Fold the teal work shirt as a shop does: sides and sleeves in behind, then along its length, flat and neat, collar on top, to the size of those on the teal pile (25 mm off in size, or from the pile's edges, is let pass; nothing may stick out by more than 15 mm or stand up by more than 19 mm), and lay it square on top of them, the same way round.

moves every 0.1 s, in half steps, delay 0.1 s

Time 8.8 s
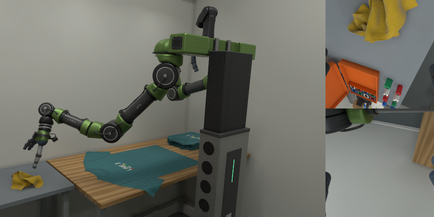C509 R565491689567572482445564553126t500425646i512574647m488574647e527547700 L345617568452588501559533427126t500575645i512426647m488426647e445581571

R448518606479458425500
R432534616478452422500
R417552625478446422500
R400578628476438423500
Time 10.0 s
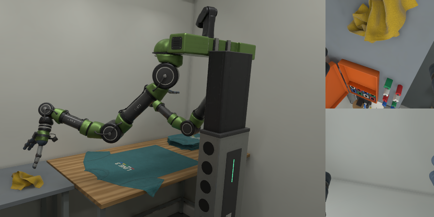C509 R521530742571469563535593507126t500425646i512574647m488574647e554594662 L345617568452588501559533427126t500575645i512426647m488426647e445581571

R450508552491448423500
R451518546486452424500
R455538541477456424500
R463562538470462425500
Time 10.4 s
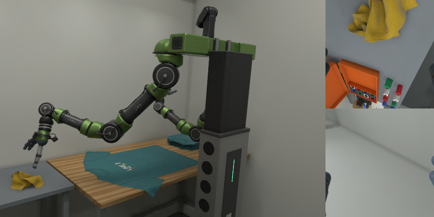C509 R511533750535452580566574515126t500425646i512574647m488574647e567600656 L345617568452588501559533427126t500575645i512426647m488426647e445581571

R474586534463468426500
R489608530456472427500
R506628525448478430500
R527644519442486434500
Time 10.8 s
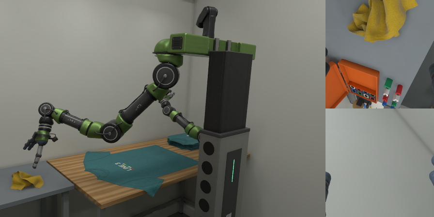C509 R507548755504464593587547515126t500425646i512574647m488574647e579603648 L345617568452588501559533427126t500575645i512426647m488426647e445581571

R545654512438492439500
R556656508432496447500
R563650507426500460500
R559638509420502477500
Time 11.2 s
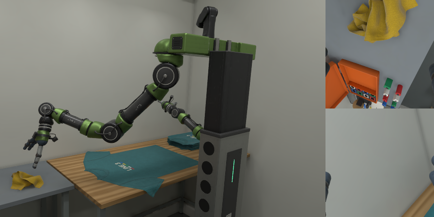C509 R513572757494498600597522506126t500425646i512574647m488574647e587604640 L345617568452588501559533427126t500575645i512426647m488426647e445580571

R546620510414506496500
R528600511409508511500
R512578508409512522500
R504558502410514529500
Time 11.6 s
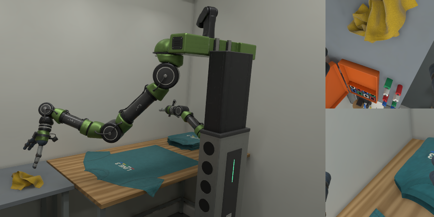C509 R518591759496542591597524493126t500425646i512574647m488574647e585604642 L345617568452588501559533427126t500575645i512426647m488426647e445580571

R499542493413518531500
R499528484419520529500
R499518478424522527500
R502508472430522523500
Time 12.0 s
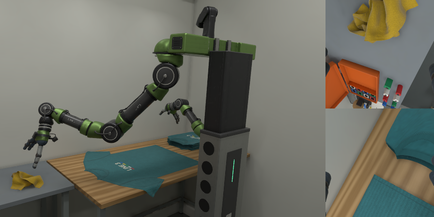C509 R518598756494579561590531468126t500425646i512574647m488574647e579602653 L345617568452588501559533427126t500575645i512426647m488426647e445580571

R502500470435522521500
R505494469441522519500
R505490469447522515500
R507486470454520514500
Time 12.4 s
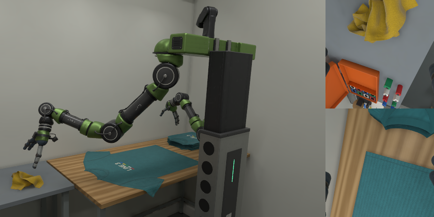C509 R518598752491592538583528451126t500425646i512574647m488574647e574600661 L345617568452588501559533427126t500575645i512426647m488426647e445581571

R506484472460518510500
R506484476465516508500
R506484481471514506500
R506486483476512504500
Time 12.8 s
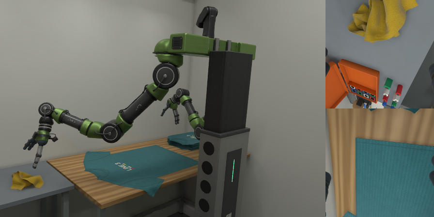C509 R518596747488597520576521439126t500425646i512574647m488574647e572598666 L345617568452588501559533427126t500575645i512426647m488426647e445581571

R506488487483510503500
R504492491488508503500
hold
hold
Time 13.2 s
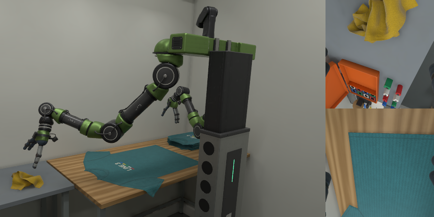C509 R518594745487598512573518434126t500425646i512574647m488574647e571597669 L345617568452588501559533427126t500575645i512426647m488426647e445581571

hold
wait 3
R505498498
hold
hold
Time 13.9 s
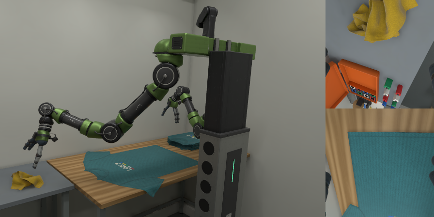C509 R519594745487598512572517433126t500425646i512574647m488574647e571597669 L345617568452588501559533427126t500575645i512426647m488426647e445581571

hold
hold
R504500502t500506500i500494500m500494500 L502498501501498503500t500494500i500506500m500506500
R504502502t500512500i500488500m500488500 L498498504500496504500t500488500i500512500m500512500
R502504501i500489500m500489500 L497496507501494507500t500488500i500512500m500512500
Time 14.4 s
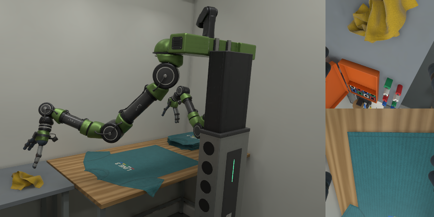C509 R519594745487598512572517433120t500431646i512568647m488568647e571597669 L344617568451587501559534427120t500570646i512432647m488432647e445581571

R502504501t500511499i500490499m500490499 L493496510502492510500t500489500i500511500m500511500
R502506501t500511500i500489500m500489500 L492496514503488512500t500489500i500511500m500511500
R501506503498500499500t500511500i500489500m500489500 L490496517504486515500t500489500i500511500m500511500
R499508502t500512500i500488500m500488500 L487494523507482519500t500489500i500511500m500511500
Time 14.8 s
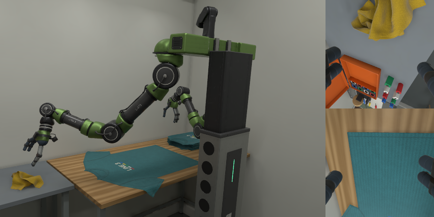C509 R519595745487599512572517433092t500445646i512554647m488554647e571597668 L343617570446584499561538431092t500555646i512446647m488446647e446581571

R498510504t500511500i500489500m500489500 L484494526508480521500t500489500i500511500m500511500
R498512504i500494500m500494500 L483494527509476524500t500496500i500503500m500503500
R498512504t500502500i500498500m500498500 L484494530511474525500t500485499i500511500m500511500
R498514504499500497500t500507500i500494500m500494500 L486492531513472525500t500499500i500501500m500501500
